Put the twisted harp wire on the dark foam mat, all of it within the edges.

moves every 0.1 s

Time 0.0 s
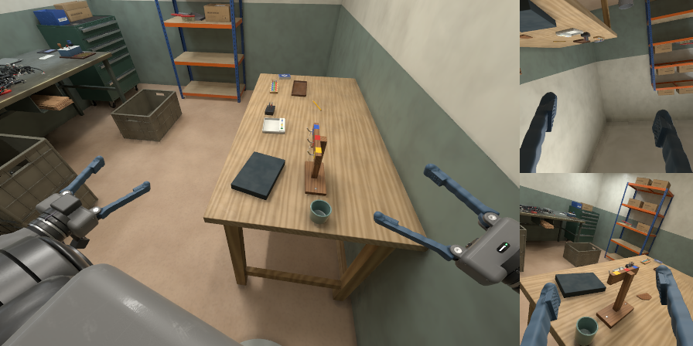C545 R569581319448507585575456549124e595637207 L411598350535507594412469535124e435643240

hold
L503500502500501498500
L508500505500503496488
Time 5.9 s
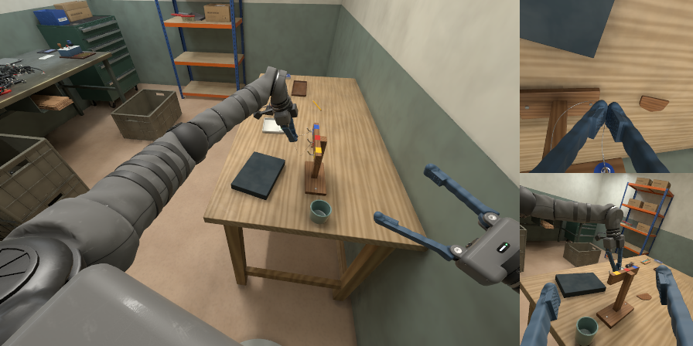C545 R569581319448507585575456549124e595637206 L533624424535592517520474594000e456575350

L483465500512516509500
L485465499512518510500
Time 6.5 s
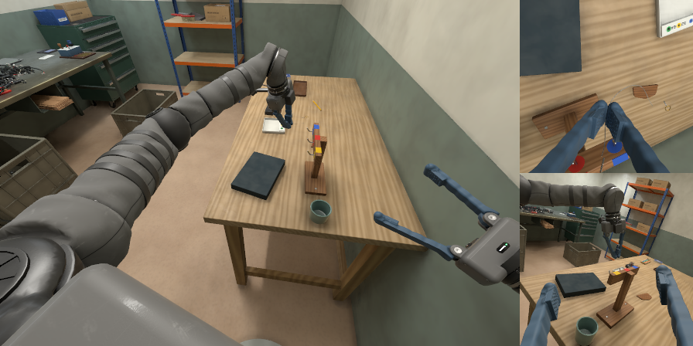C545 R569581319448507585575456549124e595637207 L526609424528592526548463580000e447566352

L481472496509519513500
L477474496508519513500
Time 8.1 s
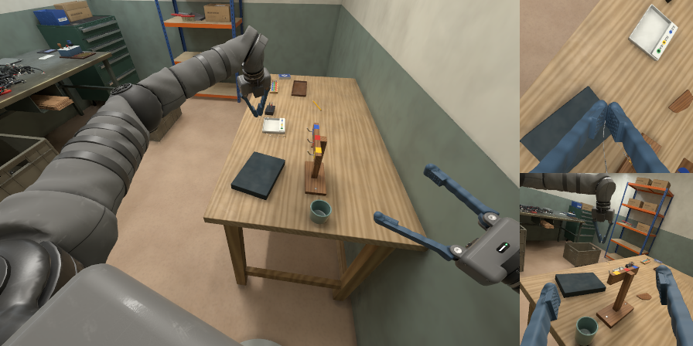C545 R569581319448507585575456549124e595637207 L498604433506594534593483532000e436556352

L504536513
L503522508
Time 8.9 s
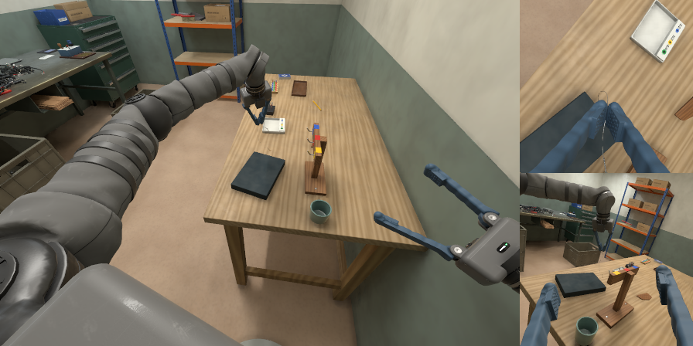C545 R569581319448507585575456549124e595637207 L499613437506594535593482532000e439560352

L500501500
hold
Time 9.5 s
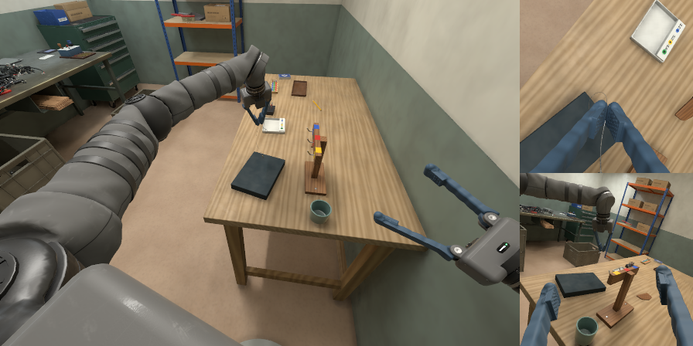C545 R569581319448507585575456549124e595637207 L499613437506594535593482532000e439560352

hold
hold
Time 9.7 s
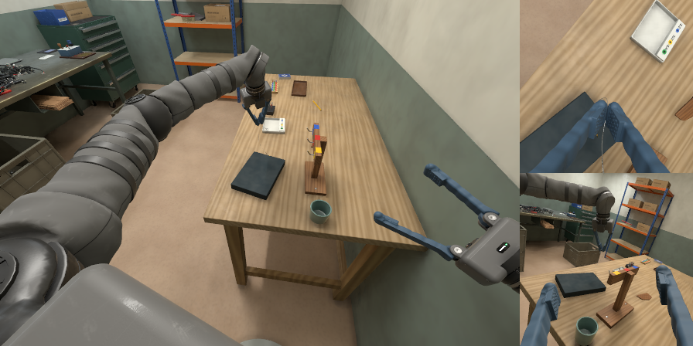C545 R569581319448507585575456549124e595637207 L499613437506594535593482532000e439560352

hold
hold
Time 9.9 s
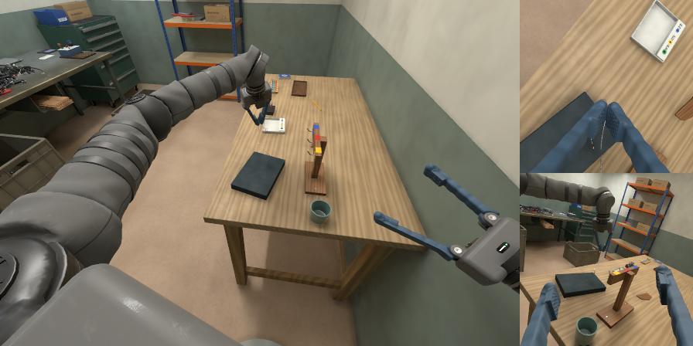C545 R569581319448507585575456549124e595637206 L498613437506594535593482532000e439560352

hold
hold
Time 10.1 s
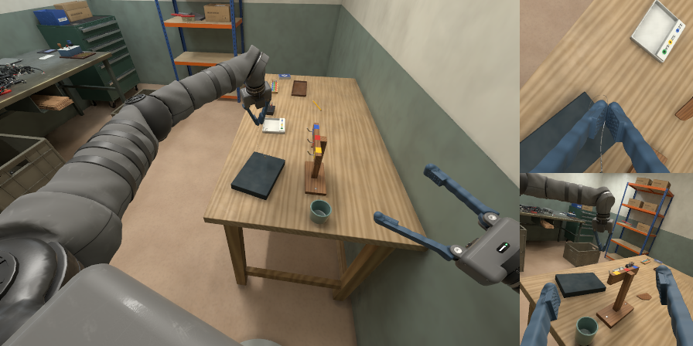C545 R569581319448507585575456549124e595637206 L498613437506594535593482532000e439560352

hold
hold
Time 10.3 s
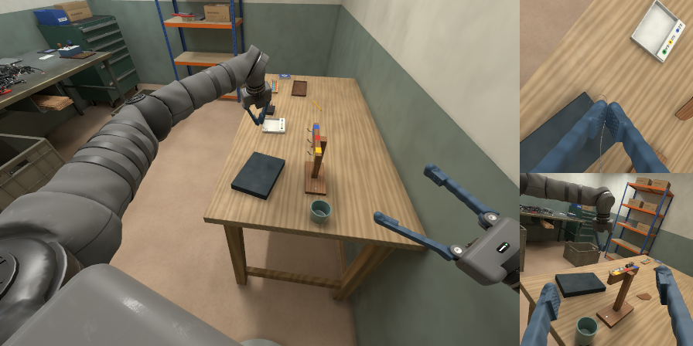C545 R569581319448507585575456549124e595637206 L498613437506594535593482532000e439560352

hold
hold
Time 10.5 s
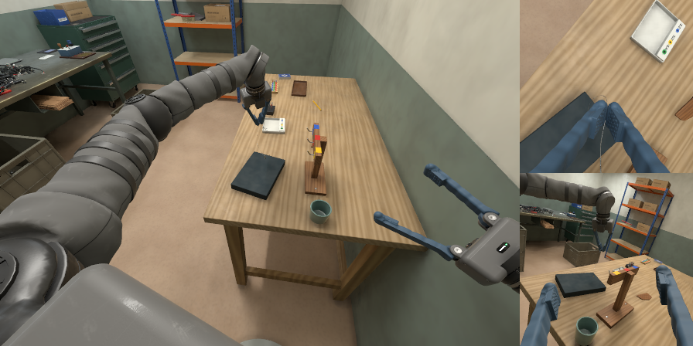C545 R569581319448507585575456549124e595637206 L498613437506594535593482532000e439560352

hold
hold
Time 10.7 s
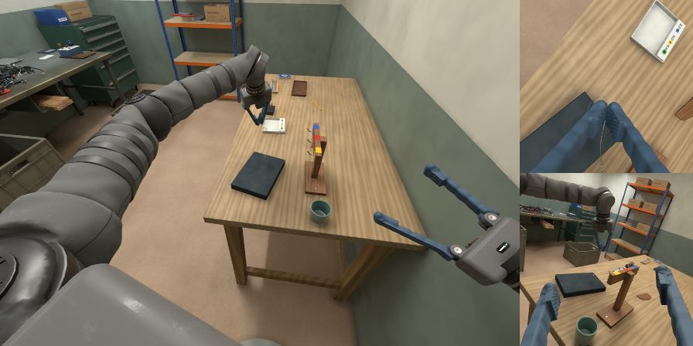C545 R569581319448507585575456549124e595637206 L498613437506594535593482532000e439560352

hold
hold
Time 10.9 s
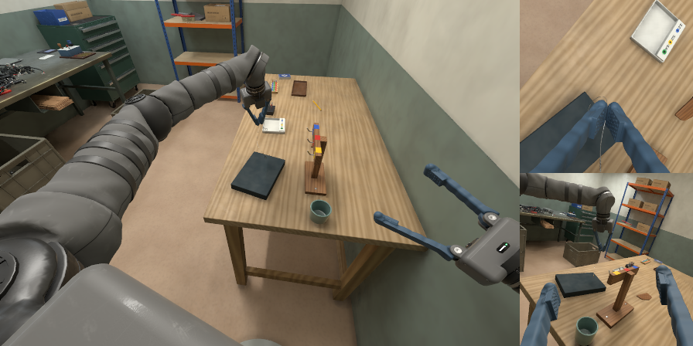C545 R569581319448507585575456549124e595637207 L498613437506594535593482532000e439560352

hold
hold
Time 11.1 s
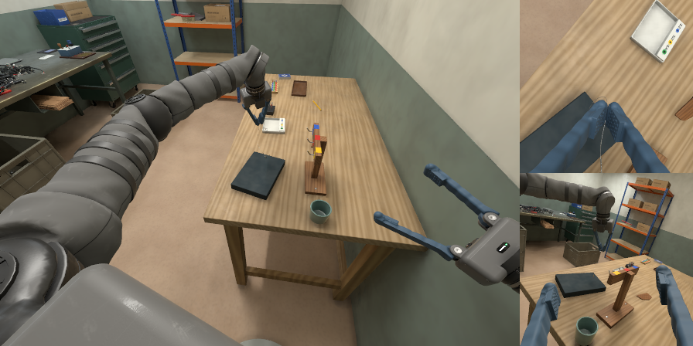C545 R569581319448507585575456549124e595637207 L499613437506594535593482532000e439560352

hold
hold
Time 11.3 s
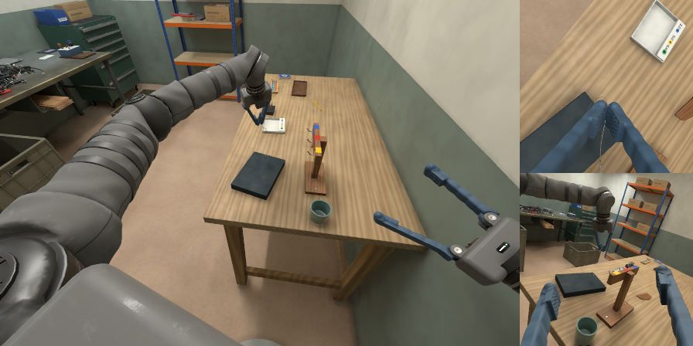C545 R569581319448507585575456549124e595637206 L499613437506594535593482532000e439560352

hold
hold
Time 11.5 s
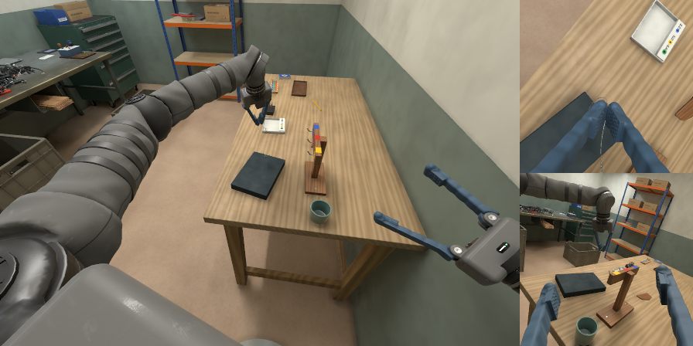C545 R569581319448507585575456549124e595637207 L499613437506594535593482532000e439560352

hold
hold
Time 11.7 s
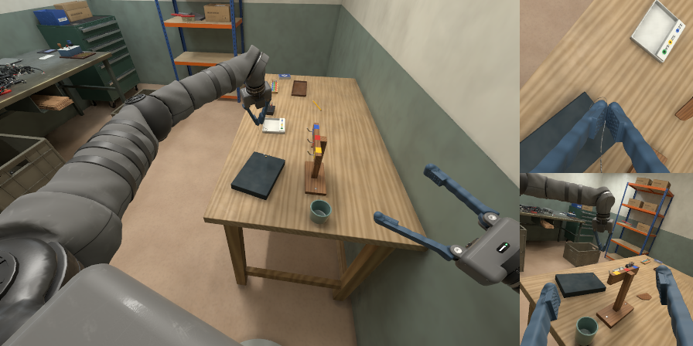C545 R569581319448507585575456549124e595637207 L499613437506594535593482532000e439560352

hold
hold
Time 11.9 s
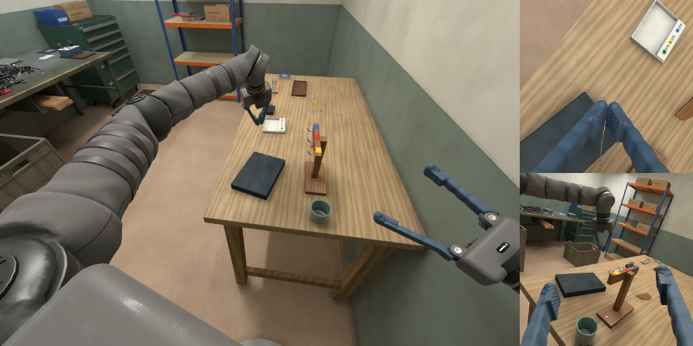C545 R569581319448507585575456549124e595637207 L499613437506594535593482532000e439560352

hold
hold
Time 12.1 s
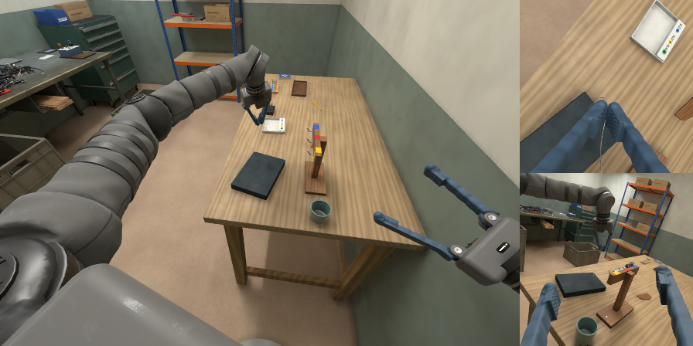C545 R569581319448507585575456549124e595637207 L499613437506594535593482532000e439560352

hold
hold
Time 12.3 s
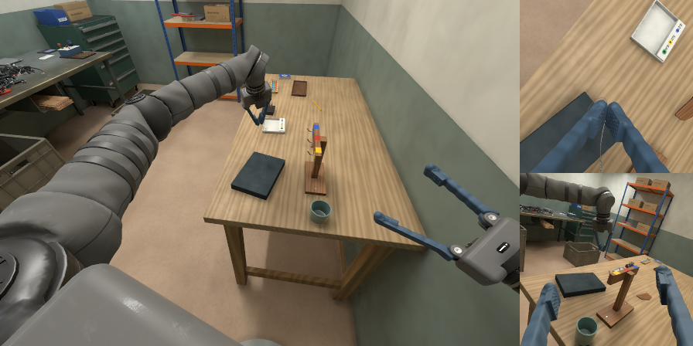C545 R569581319448507585575456549124e595637207 L499613437506594535593482532000e439560352

hold
hold
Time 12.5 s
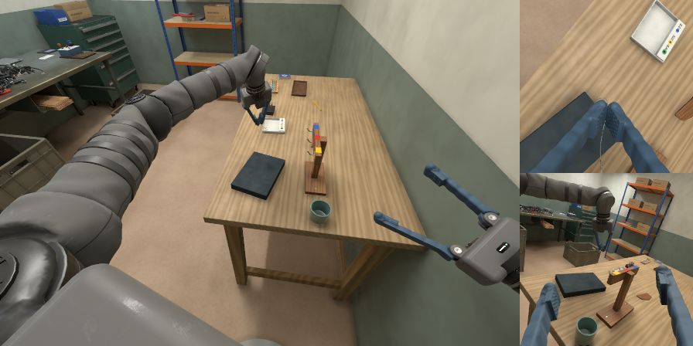C545 R569581319448507585575456549124e595637206 L499613437506594535593482532000e439560352

hold
hold
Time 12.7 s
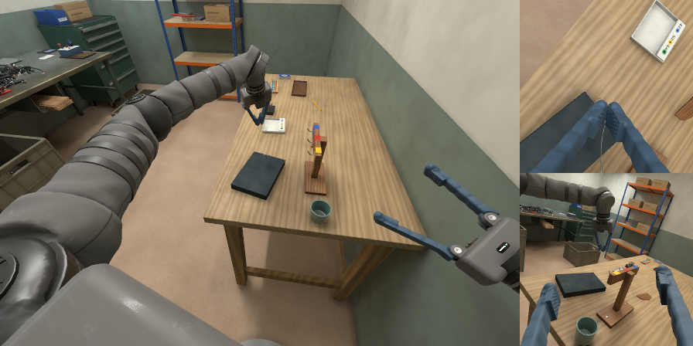C545 R569581319448507585575456549124e595637207 L499613437506594535593482532000e439560352

hold
hold
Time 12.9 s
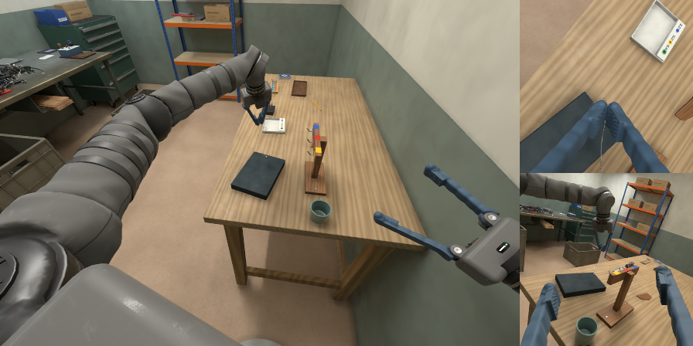C545 R569581319448507585575456549124e595637207 L499613437506594535593482532000e439560352

hold
hold
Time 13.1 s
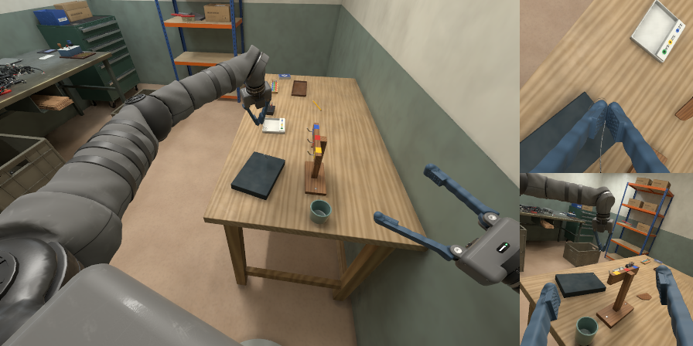C545 R569581319448507585575456549124e595637207 L499613437506594535593482532000e439560352

hold
hold
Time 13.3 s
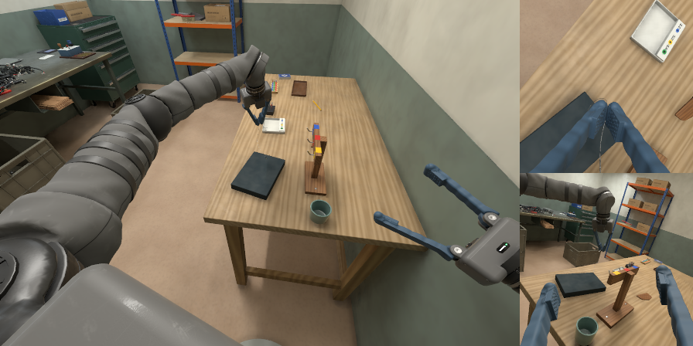C545 R569581319448507585575456549124e595637206 L499613437506594535593482532000e439560352

hold
hold
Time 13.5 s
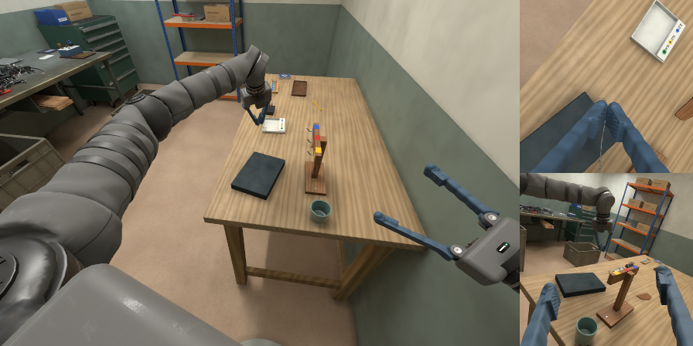C545 R569581319448507585575456549124e595637207 L499613437506594535593482532000e439560352

hold
hold
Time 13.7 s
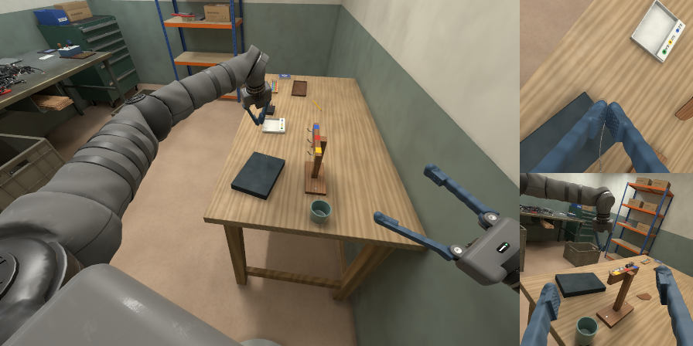C545 R569581319448507585575456549124e595637207 L499613437506594535593482532000e439560352

hold
hold
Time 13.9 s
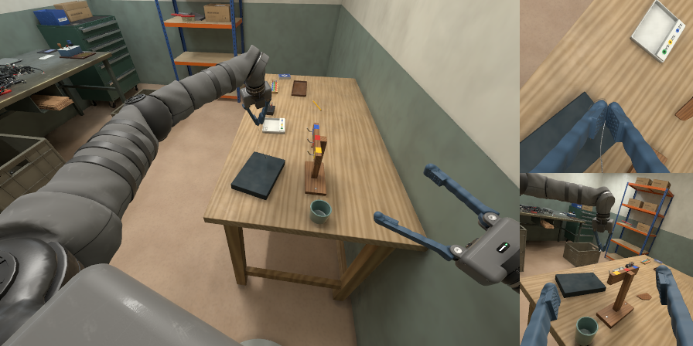C545 R569581319448507585575456549124e595637207 L499613437506594535593482532000e439560352

hold
hold
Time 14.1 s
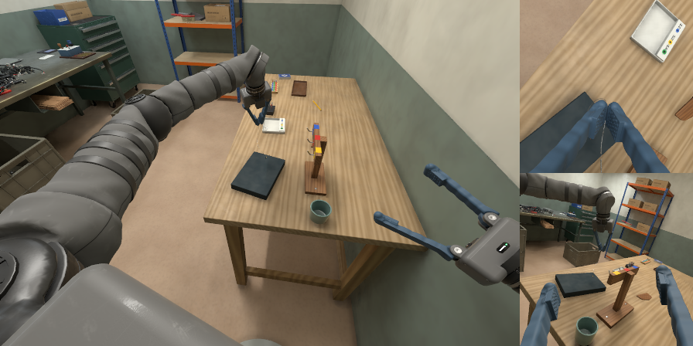C545 R569581319448507585575456549124e595637207 L499613437506594535593482532000e439560352

hold
hold
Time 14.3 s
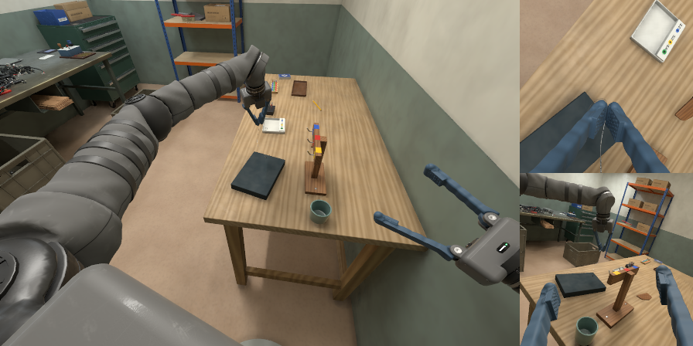C545 R569581319448507585575456549124e595637207 L499613437506594535593482532000e439560352

hold
hold
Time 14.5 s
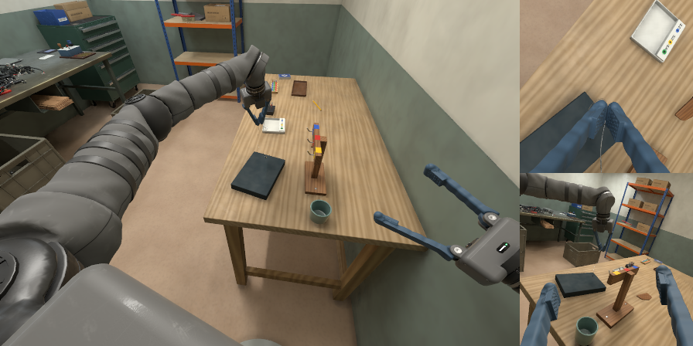C545 R569581319448507585575456549124e595637207 L499613437506594535593482532000e439560352

hold
hold
